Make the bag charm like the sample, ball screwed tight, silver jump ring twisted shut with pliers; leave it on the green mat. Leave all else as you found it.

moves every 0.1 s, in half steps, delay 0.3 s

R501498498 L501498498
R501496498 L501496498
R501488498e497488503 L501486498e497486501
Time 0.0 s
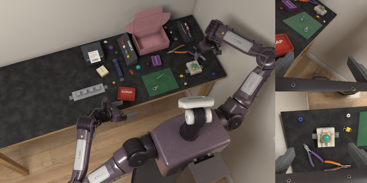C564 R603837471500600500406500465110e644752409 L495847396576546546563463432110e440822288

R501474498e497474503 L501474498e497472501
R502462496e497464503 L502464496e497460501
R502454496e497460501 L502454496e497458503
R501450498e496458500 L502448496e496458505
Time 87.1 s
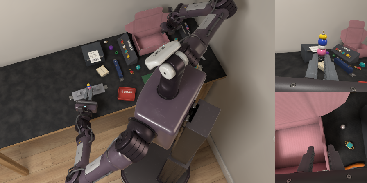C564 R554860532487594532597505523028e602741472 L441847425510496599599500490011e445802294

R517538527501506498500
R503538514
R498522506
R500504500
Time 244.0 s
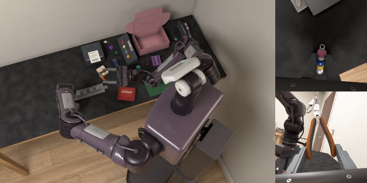C564 R459835438405471486497467594056e571797457 L414877400500600500597500475016e438765340

Re494502498 L555408515519488497500e483454453
L556408518519488497500
L557410520519488497500
L557410518519488497500
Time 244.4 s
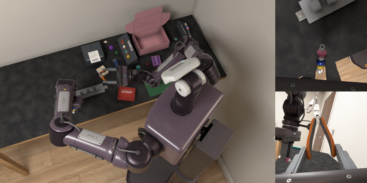C564 R460835437405471486497466594056e571797457 L422861403499600509598502481016e433756331

L556410518517488496500
L556408518517490496500
L556408518519490497500
L556410518519488497500
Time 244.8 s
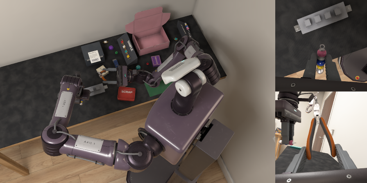C564 R460835437405471486497466594056e570797457 L434840407499597524600503491016e431748320

L556410518518488495500
L552414516516490494500e505472493
L546428515515492496500
L537458516512494498500
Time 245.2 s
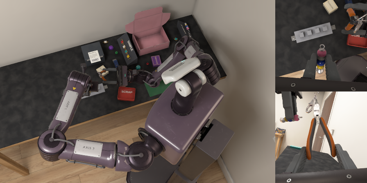C564 R460835437405471486497466594056e570797457 L448818412499592539600501501016e431741314

L526490516507498499500
L518514514
L510524511
L505516504
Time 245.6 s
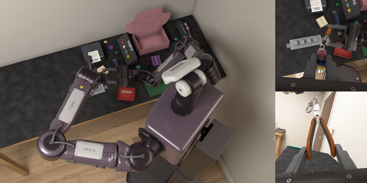C564 R460835437405471486497466594056e570797457 L457805416498588548600498507016e432738315

L503504499
hold
hold
hold
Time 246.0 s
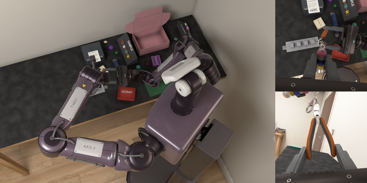C564 R459835438405471487497467594056e570797457 L458809419499588548600498506016e432740317

L501502503
L501504507
L501504507
L502504505
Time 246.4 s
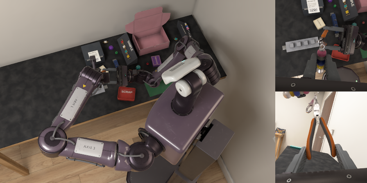C564 R460835437405471486497466594056e570797457 L458809419499588548600498506016e432740317

hold
hold
hold
L502500496
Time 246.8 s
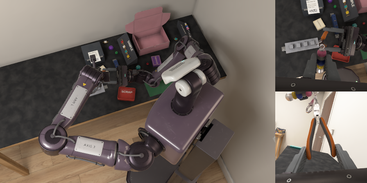C564 R460835437405471486497467594056e570797457 L459810421499588548600498506016e432740319

hold
L503502499
L503502499
L503502499
L503502499
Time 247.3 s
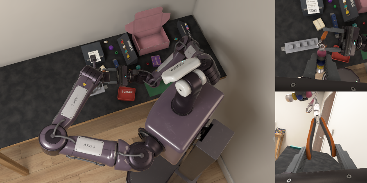C564 R460835437405471486497466594056e570797457 L459811421499588548600498506016e432740319

L501502498500498500500
L501502498
hold
L501500498501500503500
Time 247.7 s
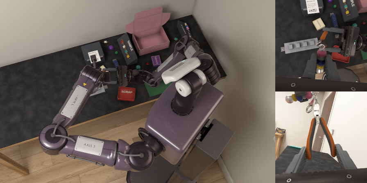C564 R460835437405471486497466594056e570797457 L459811421499588548600498506016e432741319

L501500498
L503500499499498502500
L501502498499498502500
hold
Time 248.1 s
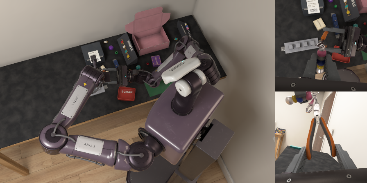C564 R460835437405471486497466594056e570797457 L459812421498588548600499507016e432741320

L501500498501500503500
hold
hold
hold
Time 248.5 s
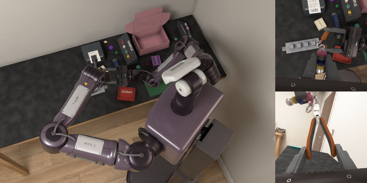C564 R460835437405471487497467594056e570797457 L459812421497588548600500508016e432741321

L502498496500500500534
hold
hold
hold
hold
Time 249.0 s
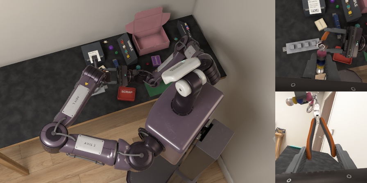C564 R460835437405471487497466594056e570797457 L459813421496588548600501508016e432741321

hold
hold
hold
hold
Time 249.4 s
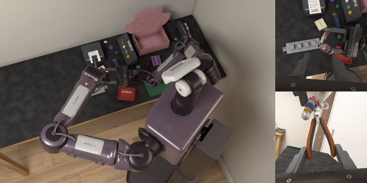C564 R460835437405471486497466594056e570797457 L459812421496588548600501508050e432741321

hold
hold
hold
hold
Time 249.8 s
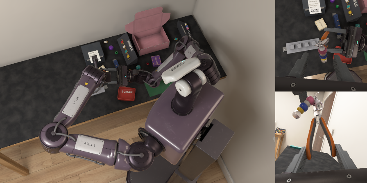C564 R460835437405471486497466594056e570797457 L459812421496588548600501508050e432741321

L496480489499512502500
L494464484496524505500
L493470491497530507500
L496482500499534506500
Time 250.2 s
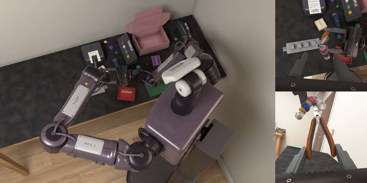C564 R460835437405471486497466594056e570797457 L459812421496588548600501507050e432740320

L496490505498534506500
L497492507497534507500
L498492506499534508500e505486509
L498490506499534506500
